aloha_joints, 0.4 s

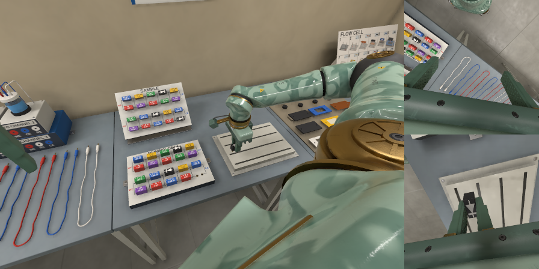R joints 80 86 -103 117 -130 84 -54, 312 -443 92, -4 -7 -100, 90 -43 0, 16. L joints 139 25 -107 111 161 -98 106, 340 76 414, 0 0 -100, 0 100 0, 110. Torso joints 438. Base. Head -44 46. Camera 94 -56 596, 50 -48 -72, -69 -72 0
[2.433, 0.444, -1.865, 1.935, 2.804, -1.716, 1.853, 1.00, 1.388, 1.505, -1.802, 2.041, -2.268, 1.458, -0.948, 0.14, 0.438, 0.000, 0.000, 0.000, -0.764, 0.803]

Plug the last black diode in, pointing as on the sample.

[2.435, 0.444, -1.865, 1.936, 2.805, -1.716, 1.853, 1.00, 1.489, 1.277, -1.911, 2.124, -2.316, 1.506, -0.654, 0.00, 0.438, 0.000, 0.000, 0.000, -0.762, 0.802]
